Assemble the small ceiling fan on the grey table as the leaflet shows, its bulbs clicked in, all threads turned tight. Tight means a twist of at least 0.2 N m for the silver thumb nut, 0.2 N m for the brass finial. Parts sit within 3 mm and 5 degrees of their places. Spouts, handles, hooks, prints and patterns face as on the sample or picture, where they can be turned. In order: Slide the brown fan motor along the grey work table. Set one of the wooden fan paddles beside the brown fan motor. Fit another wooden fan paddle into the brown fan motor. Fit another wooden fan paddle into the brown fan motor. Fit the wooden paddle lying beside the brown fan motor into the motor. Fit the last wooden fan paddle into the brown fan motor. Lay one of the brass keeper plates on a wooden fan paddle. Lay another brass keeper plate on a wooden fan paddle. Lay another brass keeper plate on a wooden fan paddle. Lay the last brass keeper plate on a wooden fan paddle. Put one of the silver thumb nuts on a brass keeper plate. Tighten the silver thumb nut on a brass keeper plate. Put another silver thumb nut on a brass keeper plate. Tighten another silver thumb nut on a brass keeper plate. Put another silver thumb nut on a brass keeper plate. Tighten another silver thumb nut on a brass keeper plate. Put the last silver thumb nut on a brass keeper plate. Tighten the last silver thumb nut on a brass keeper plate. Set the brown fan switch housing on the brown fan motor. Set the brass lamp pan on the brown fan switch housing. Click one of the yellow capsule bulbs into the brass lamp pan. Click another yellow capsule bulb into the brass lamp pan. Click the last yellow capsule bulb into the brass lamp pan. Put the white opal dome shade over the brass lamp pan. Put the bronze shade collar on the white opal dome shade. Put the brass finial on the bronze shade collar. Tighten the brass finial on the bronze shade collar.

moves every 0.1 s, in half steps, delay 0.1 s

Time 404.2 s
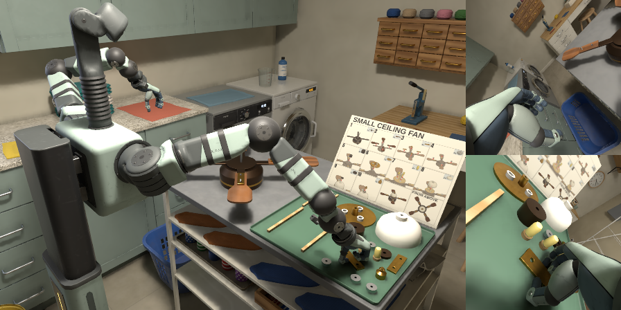C524 R585677451500600500595500531015t514518590i515555591m505537562r492534556e518579457 L416606606500600500441500419048t513491604i517430606m504430605r490429603e338562576

R497500498500502500500t501512496i502489495m500500497
R498492499t501513496i502487495m500500497r500500498
R498486499r500500498
Rm500500497r500500498
R498492499i503487493r500500498
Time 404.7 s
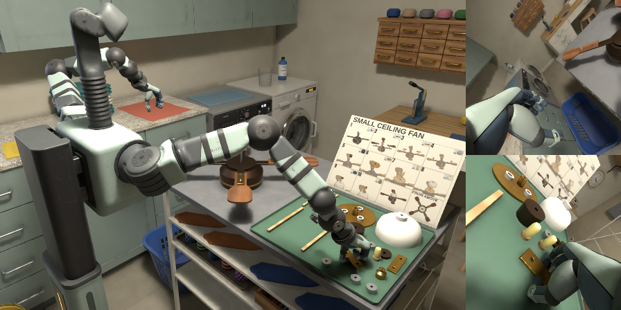C524 R585676451500600500595500531013t514521591i514555591m505537558r492534552e518578457 L416606606500600500441500419048t513491604i517430606m504430605r490429603e338562576

hold
Rt501513494m500500498r500500498
R498496499
R497484501500498500500
R497468501500496500500m500501498r500501498
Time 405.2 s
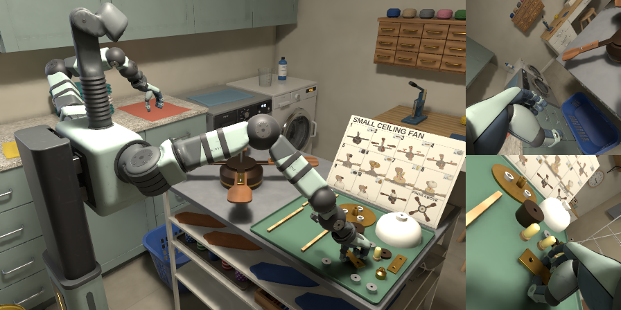C524 R585675451500600499595500531012t514521591i517555592m505537555r492534549e518578457 L416606606500600500441500419048t513491604i517430606m504430605r490429603e338562576

R491442506500490500500
R480426516502484501500
R457436542502480501500
R435456565500478500500r500501499
R424472580500478500500
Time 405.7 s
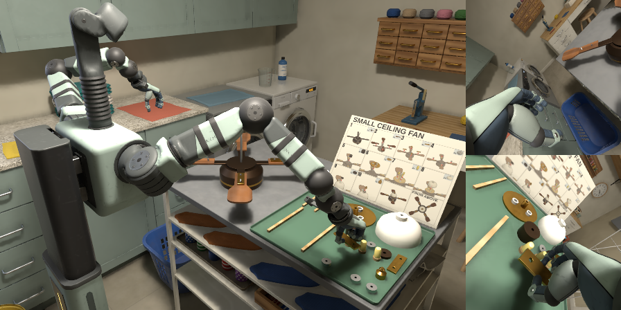C524 R579661457499600500591500543013t514522591i517555592m505538553r492535548e513567459 L416606606500600500441500419048t513491604i517430606m504430605r490429603e338562576

R423478581500478500500e460464560
R420480582500478500500
R420480577500480500500
R421480580502480501500
R421480580502478501500
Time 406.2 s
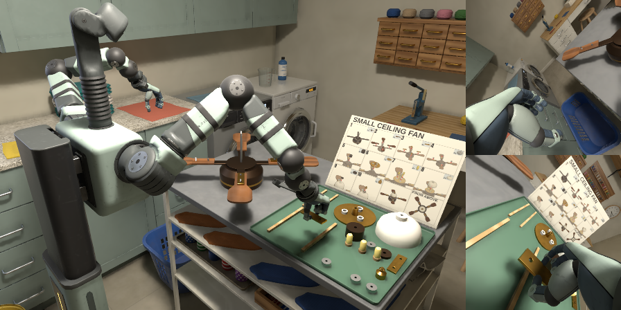C524 R558656478500600499581500559013t514522591i517555592m505538553r492536547e502556473 L416606606500600500441500419048t513491604i517430606m504430605r490429603e338562576

R422480578502478501500
R422480578500478500500
R422480578500480500500
R421480580501480503500
R421480580501478503500
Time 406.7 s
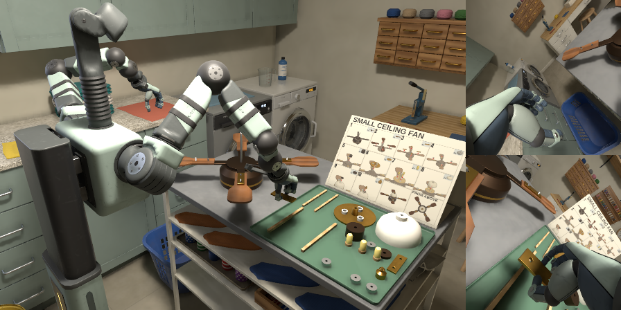C524 R538651499500600500568500574013t514522591i517555592m505538553r492536547e486549485 L416606606500600500441500419048t513491604i517430606m504430605r490429603e338562576

R422482578502478501500t502512494e444474510
R422482578502480501500e455464486
R423480577502480501500e464464475
R425480578500478500500e471470475
R424480580500478500500e472480485
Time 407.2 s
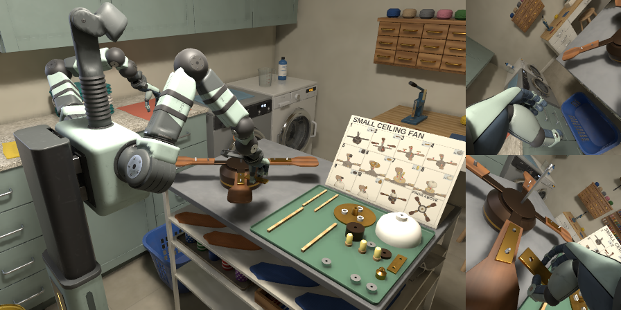C524 R517646521499600500552501585013t515521591i517555592m505538553r492536547e472542486 L416606606500600500441500419048t513491604i517430606m504430605r490429603e338562576

R424480580502480501500e477484488
R422480578502480501500e485488490
R422480578502478501500e493494493
R422480578502478501500e492498502
R423480577500478500500e496502507
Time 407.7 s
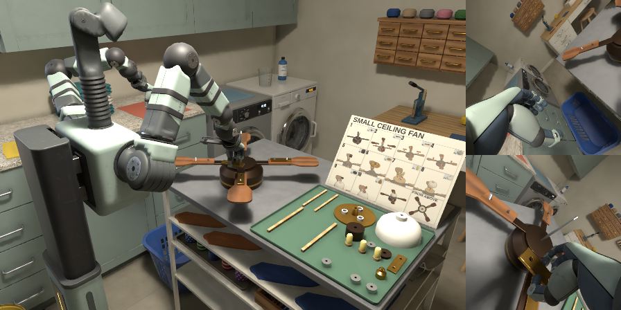C524 R496642542499600500534501594013t515521591i517555592m505538553r492536547e466537483 L416606606500600500441500419048t513491604i517430606m504430605r490429603e338562576

R420480577500478500500e502506511
R422480578502480501500e506512516
R422480578502480501500e508518521
R422484578500478500500e510524530
R426490572500478500500e508528536
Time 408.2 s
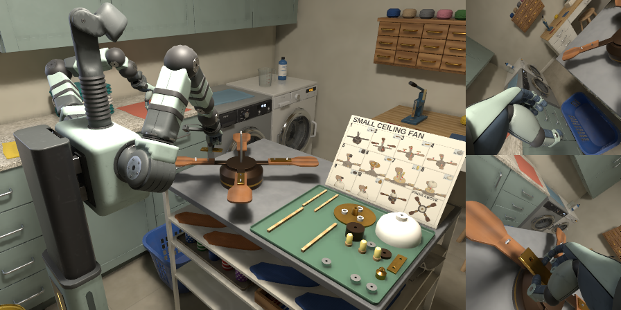C524 R476637563499600500516501599013t515521591i517555592m505538553r492536547e466539486 L416606606500600500441500419048t513491604i517430606m504430605r490429603e338562576

R446510551502480501500
R471530527502484501500
R490526508
hold
R500498496
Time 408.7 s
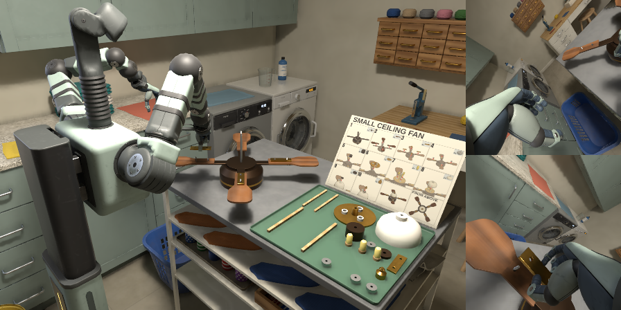C524 R466641573498600500503500600013t515521591i517555592m505538553r492536547e467546494 L416606606500600500441500419048t513491604i517430606m504430605r490429603e338562576

hold
hold
hold
R502498497
R503498495
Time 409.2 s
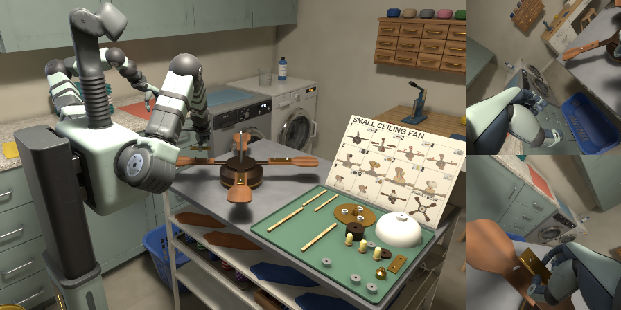C524 R466641573498600500503500600013t515521591i517555592m505538553r492536547e467546494 L416606606500600500441500419048t513491604i517430606m504430605r490429603e338562576

hold
hold
hold
R499514497498500499500
R500532496496498500500e517522518
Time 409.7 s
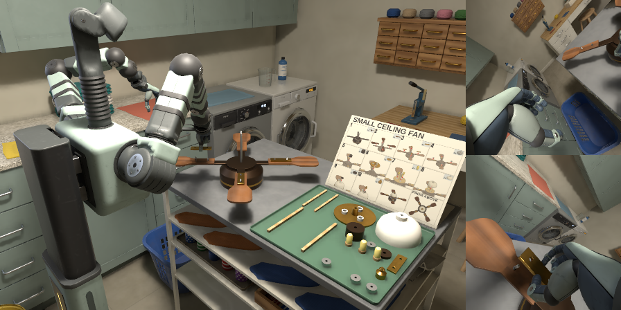C524 R466641573498600500503500600013t515521591i517555592m505538553r492536547e468546494 L416606606500600500441500419048t513491604i517430606m504430605r490429603e338562576

R500538496e530528516
R501532498e524526515
R502518497
hold
hold
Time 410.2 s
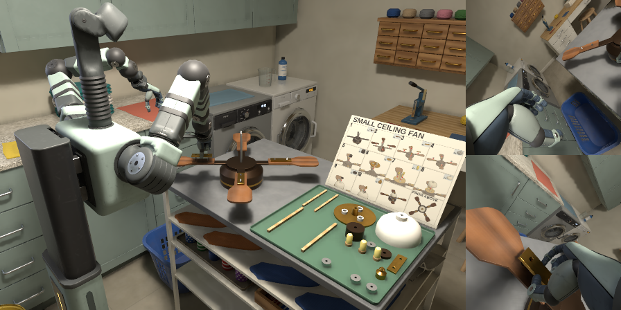C524 R467649573498600498502502600013t515521591i517555592m505538553r492536547e472551497 L416606606500600500441500419048t513491604i517430606m504430605r490429603e338562576

Rt502512494
R499498497
hold
R499500497500502500500
R499506497
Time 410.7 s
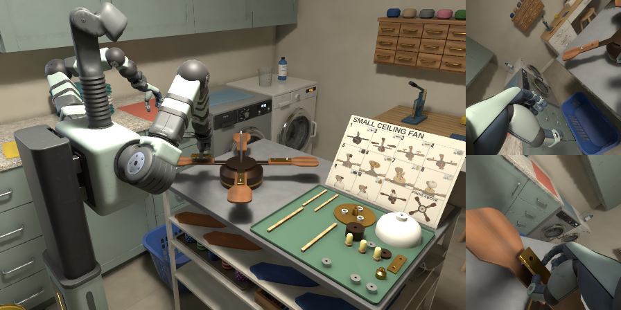C524 R466649573498600498502502600013t516521591i517555592m505538553r492536547e472551497 L416606606500600500441500419048t513491604i517430606m504430605r490429603e338562576

R499512497
R499510497
hold
hold
hold
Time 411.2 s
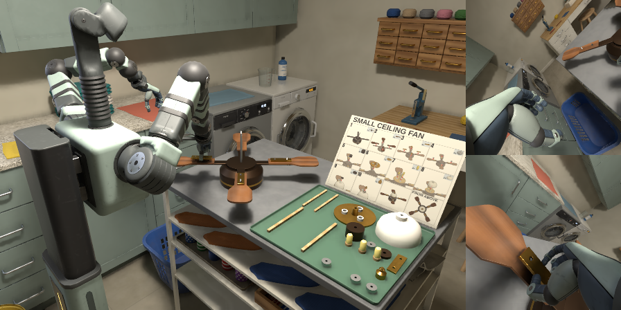C524 R466651573498600498503502600013t516521591i517555592m505538553r492536547e472552498 L416606606500600500441500419048t513491604i517430606m504430605r490429603e338562576

hold
R499508497
R499516497e516518508
R499514497
hold
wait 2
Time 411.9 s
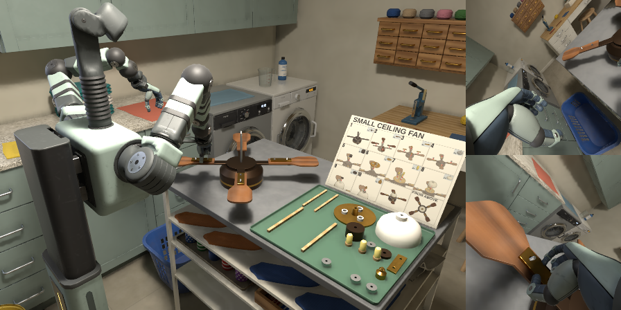C524 R466653573498600498503502600013t516521591i517555592m505538553r492536547e474554499 L416606606500600500441500419048t513491604i517430606m504430605r490429603e338562576

hold
Rt500510496i500489495
Rt500503499i500496499
Rt500499500i501500500
Ri501501500
Rt500498500
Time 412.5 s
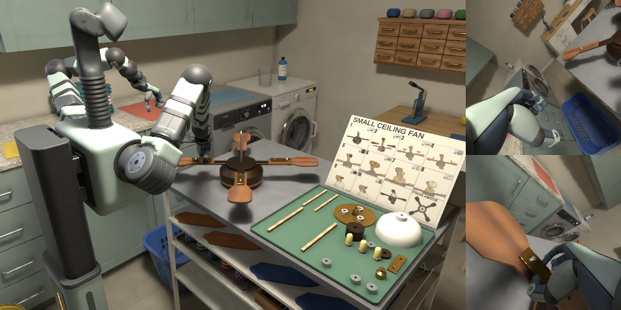C524 R466653573498600498503502600014t516521591i516556592m505538553r492536547e474554499 L416606606500600500441500419048t513491604i517430606m504430605r490429603e338562576

Ri500501500
Rt500496500i500503500
Rt499494499i499507499m500499503r500499502
Rt498496499i498506499m500500505r500499504
Rm500500505r500500505
R502496497i498501500m500500505r500499505
R502482497t499501500m500500504r500499504
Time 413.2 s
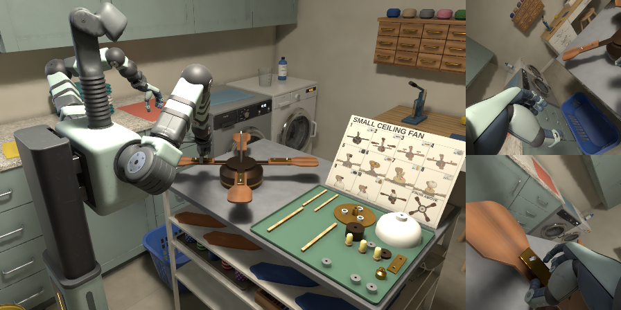C524 R466653573498600498503502600023t515515590i515563591m505537557r492535550e474554499 L416606606500600500441500419048t513491604i517430606m504430605r490429603e338562576

R499466497m500499504r500499504
R499456497
R499458497
R499474497
R499490497
